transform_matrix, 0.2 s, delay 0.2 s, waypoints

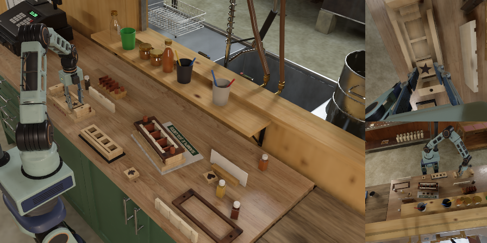R 400 392 975, 0 0 -100, 100 -1 0, 48. Base. Camera -349 -1091 2103, 57 55 -61, 72 -69 4
matrix: 0.008 1.000 -0.001 0.400 1.000 -0.008 -0.005 0.392 -0.005 -0.001 -1.000 0.975; gripper: 0.048
base: 0.000 0.000 0.000

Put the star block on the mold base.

matrix: 0.008 1.000 -0.001 0.400 1.000 -0.008 -0.005 0.392 -0.005 -0.001 -1.000 0.969; gripper: 0.037
